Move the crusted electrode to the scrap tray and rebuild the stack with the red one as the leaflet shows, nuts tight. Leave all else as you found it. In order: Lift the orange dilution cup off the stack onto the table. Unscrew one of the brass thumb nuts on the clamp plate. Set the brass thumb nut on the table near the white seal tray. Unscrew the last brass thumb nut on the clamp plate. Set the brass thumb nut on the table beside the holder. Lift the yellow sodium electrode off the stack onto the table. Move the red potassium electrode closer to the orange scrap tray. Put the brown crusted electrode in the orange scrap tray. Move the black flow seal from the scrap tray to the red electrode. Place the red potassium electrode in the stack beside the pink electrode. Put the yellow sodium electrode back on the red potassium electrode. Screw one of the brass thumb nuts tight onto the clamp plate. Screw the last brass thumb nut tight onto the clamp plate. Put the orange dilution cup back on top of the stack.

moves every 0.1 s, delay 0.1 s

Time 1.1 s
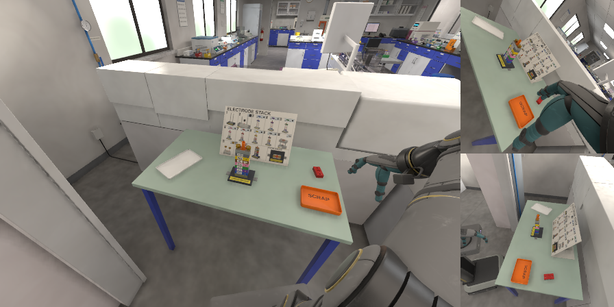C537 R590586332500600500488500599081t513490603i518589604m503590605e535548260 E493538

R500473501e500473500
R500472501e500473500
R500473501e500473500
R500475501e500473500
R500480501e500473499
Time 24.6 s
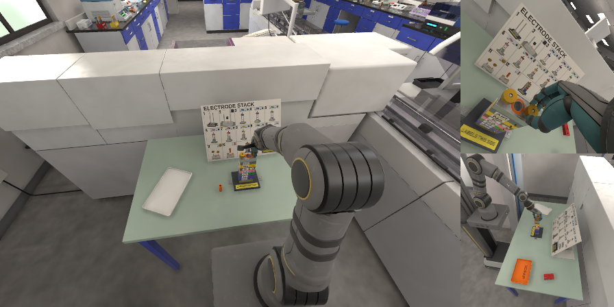C547 R526637377500600499496501600016t512525604i520554605m506553605e536547286 E492548

R500499501500465500500e532505507
R499500501500459500500
R499499501500448501500
R499498501501438501500
R499498501501432502500
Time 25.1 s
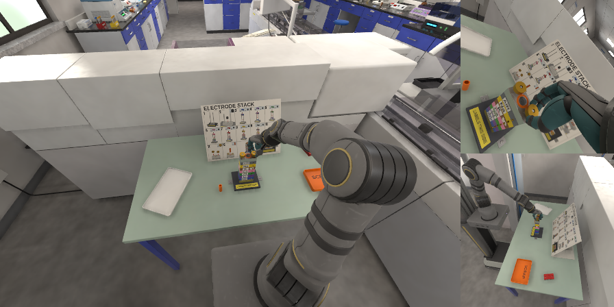C547 R526637377501600499435502576016t511525604i520554605m506553605e553552292 E492548

R499498501501431501500t504517494
R499499501500431501500
R499499500500431500500
R499499500500431499500
R499499499500431499500
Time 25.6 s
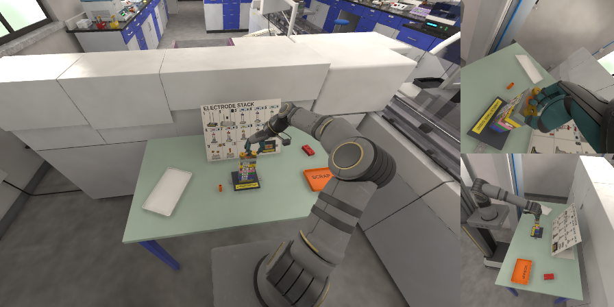C547 R525636378499600500400500494016t513524604i520554605m506552605e564566306 E492548

R499499499500431499500
R500499499500431499500
R500499499500431498500
R500499499500443498500
R500499499499465498500
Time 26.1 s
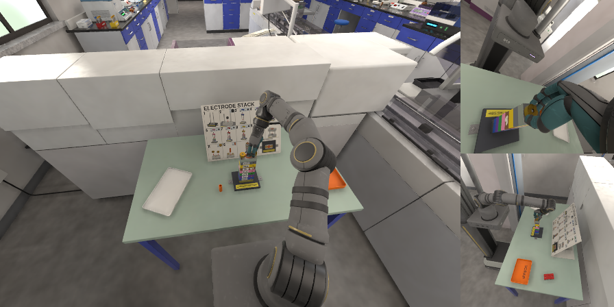C547 R525636377499600500461500408016t514524604i520554605m505552605e549586326 E492548

hold
hold
hold
Rt501518494m499494497
R501499500501506500500t500509498i499495499m500497499
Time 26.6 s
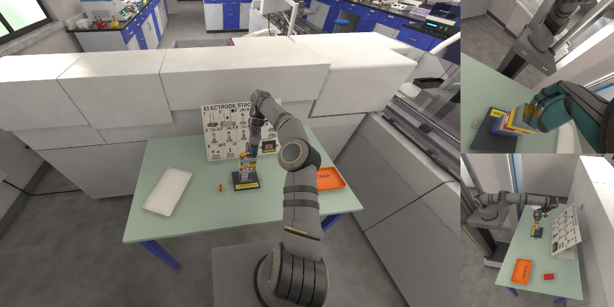C547 R525636377500600500473500404016t514524604i520554605m505552605e546588327 E492548

R501499500501517500500t501500500i500499500m501500500
R501499500501534500500t500499500i500501500m500501500
R501500500500550500500t501499500i500502500m500501500
R501499501500562500500t501498500i500502500m500502500
R501499500500568501500t501498500i500503500m500502500
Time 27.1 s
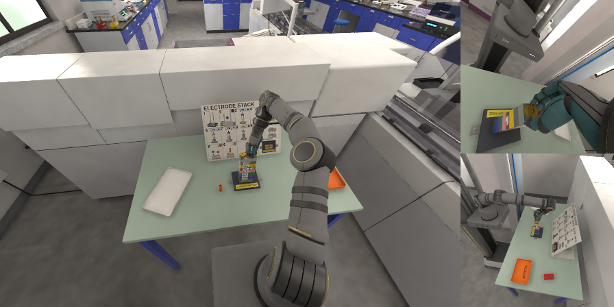C547 R525637377501600501429501429021t513522604i521556605m506555605e556581322 E492548

R501499500500570501500t501498500m500502500
R501499500500570501500t500499500m500502500
R501499500500570501500m500503500
R501500500500570501500
R501500499500570501500
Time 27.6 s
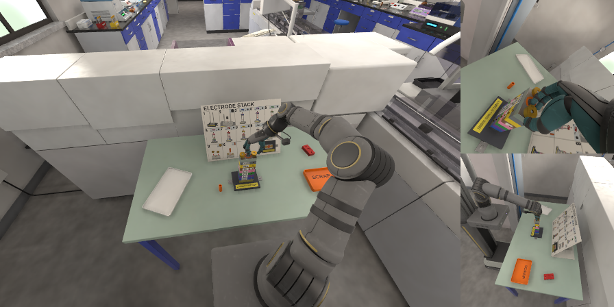C547 R525636378501600500403501524026t514520604i521559605m506558605e562562302 E492548

R502501499500570500500t499500500
R502501499500565500500
R501501500500558500500
R501500500501551500500
R501499500501546500500
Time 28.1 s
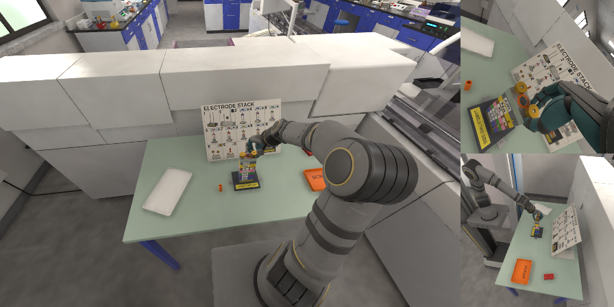C547 R526637377500600498461502592026t513520604i521559605m506559605e545549289 E492548

R500498500501541500500
R499498500501538500500
R499498501501536500500
R500498501501540499500
R501498501501548499500
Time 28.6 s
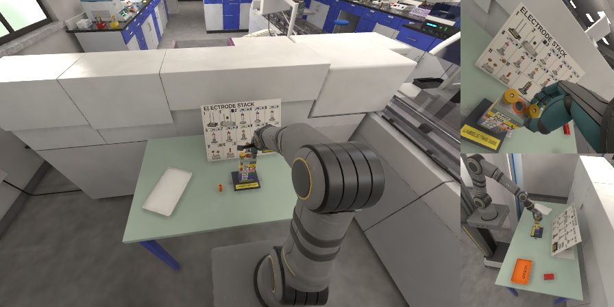C547 R526637377499600499518502598026t513520604i521559605m506559605e533547286 E492548

R501498501501557498500
R501499502501564498500
R500499501500567498500
R500500501500569499500
R499500500500569499500
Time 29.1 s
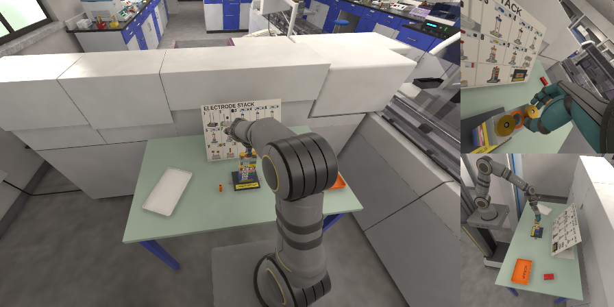C547 R526636377499600500589501545026t513520604i521559605m506559605e523553296 E492548

R499500499499569499500
R499500499499569499500
R499501500499569500500
R499501500499569500500
R499501500499568500500
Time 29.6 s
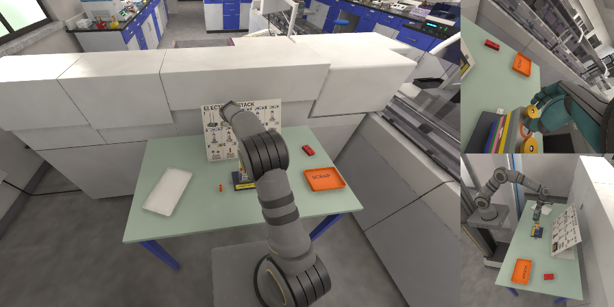C547 R526636377500600501584501446026t513520604i521559605m506559605e516569314 E492548

R500500500499560500500
R501500500499539500500
hold
hold
hold
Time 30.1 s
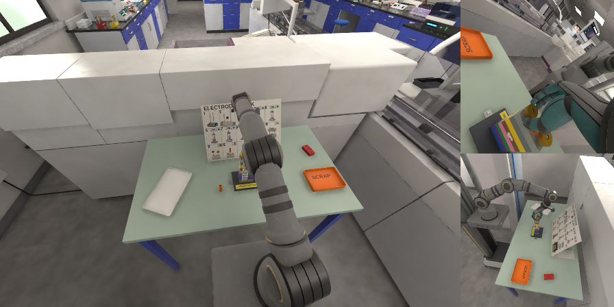C547 R525636377501600500544500410026t513520604i521559605m506559605e519579322 E492548

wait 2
R501500500500499501500t500504500i499495500m500496500
R501500500500498501500i499494500m500495500
R501500501500493501500m500495500
R501499501500485501500t500499500i500499500m500499500
R501499500500472500500t500504499i500497499m500499499
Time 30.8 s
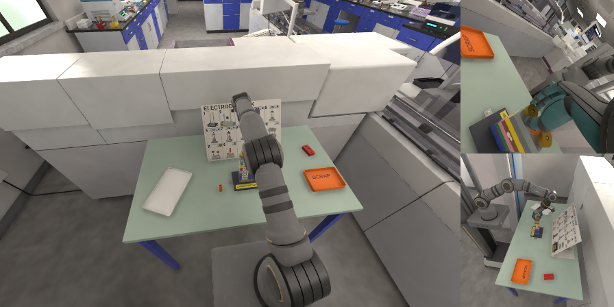C547 R525636377499600500551500414020t513522604i520556606m506555605e519578322 E492548

R501499500500455500500t501510498i499493498m500496498
R501499500501442500500t501512497i499492498m499495498
R501499500500434500500t501512497i499492498
R501499500500432500500m500495498
R501499500500431499500t501513496i499490497m500494498
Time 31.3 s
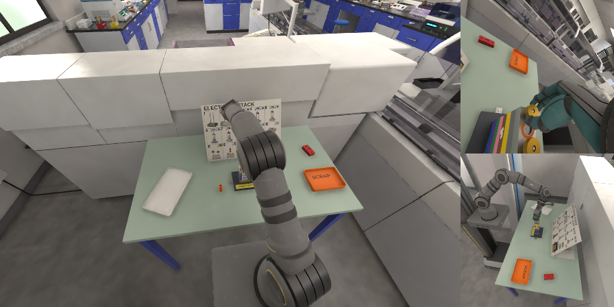C547 R526637377499600500597501478017t513524604i520555606m505553604e516563309 E492548

R501499500500431500500
R501499501500431500500t502514496
R501499501500431500500
R501499501500431500500
R500499500500435501500
